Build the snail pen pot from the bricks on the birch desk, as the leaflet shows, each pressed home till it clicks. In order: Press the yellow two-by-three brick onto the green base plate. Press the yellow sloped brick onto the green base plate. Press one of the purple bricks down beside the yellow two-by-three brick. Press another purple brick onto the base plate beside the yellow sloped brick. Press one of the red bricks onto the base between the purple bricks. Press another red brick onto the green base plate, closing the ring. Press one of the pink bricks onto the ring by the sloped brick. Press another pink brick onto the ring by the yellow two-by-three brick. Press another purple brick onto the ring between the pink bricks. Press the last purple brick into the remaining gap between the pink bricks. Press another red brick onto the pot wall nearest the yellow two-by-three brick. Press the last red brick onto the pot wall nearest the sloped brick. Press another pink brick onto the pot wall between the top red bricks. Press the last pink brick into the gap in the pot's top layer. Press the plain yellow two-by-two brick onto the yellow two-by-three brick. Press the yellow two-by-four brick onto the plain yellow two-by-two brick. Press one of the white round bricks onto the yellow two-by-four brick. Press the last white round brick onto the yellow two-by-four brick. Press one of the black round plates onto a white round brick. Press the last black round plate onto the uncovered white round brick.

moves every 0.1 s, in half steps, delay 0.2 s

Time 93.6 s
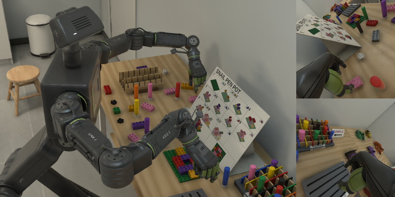C533 R552737504500600500580500441026t515518624i515575625m506544574r490540566l479539560e482688458 L562762687499600499471501596034t515487624i515419626m506457574r490460566l479461560e486701698

hold
hold
hold
L498498499
L498502499t500493500i500505500
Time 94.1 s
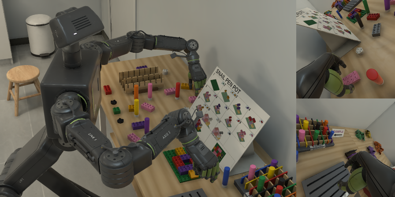C533 R552737504500600500580500441026t515518624i515575625m506544574r490540566l479539560e482688458 L562766689500600500468500595034t515487624i515419626m506457574r490460566l479461560e487704697

L499522497
L502542496498502499500i500505500
L502544496t500496500i500506500
L499536497t500497500i500506500
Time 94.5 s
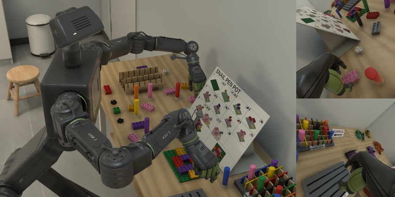C533 R552737504500600500580500441026t515518624i515575625m506544574r490540566l479539560e482688458 L562770689500600500468500595026t515481624i515423626m506457574r490460566l479461560e488705696

L496518498t500497500i500506500
Lt500496500i500506500
L498496499t500496500i500506500
Lt500496500i500506500
